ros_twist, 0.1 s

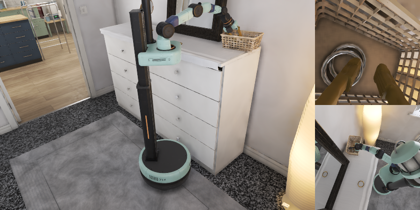R 530 249 1060, 56 14 -82, 75 -52 42, 22. Camera 175 -1303 1495, -13 84 -52, 99 10 -7

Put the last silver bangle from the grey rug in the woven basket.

twist: {linear: {x: -0.043, y: -0.003, z: 0.202}, angular: {x: 0.00, y: 0.00, z: 0.00}}
gripper: {position: 0.022}
